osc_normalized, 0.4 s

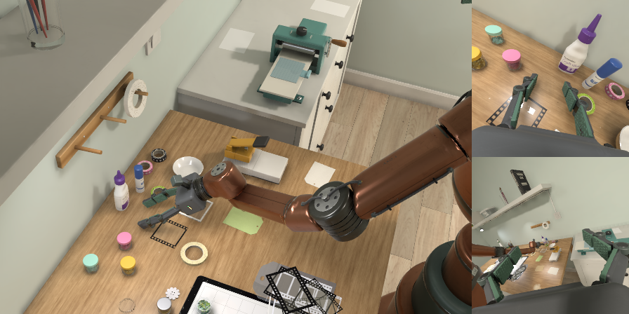R 465 -115 483, 34 94 -7, 93 -35 -13, 138. L 476 838 26, 37 70 -61, 88 -47 0, 64. Camera -513 1108 1260, 63 -34 -70, -42 -91 6

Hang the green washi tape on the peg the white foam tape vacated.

[0.000, 0.000, 0.000, 0.000, 0.000, 0.000, -1.00, 0.017, -0.068, 0.147, 0.000, 0.000, -0.064, 0.07]
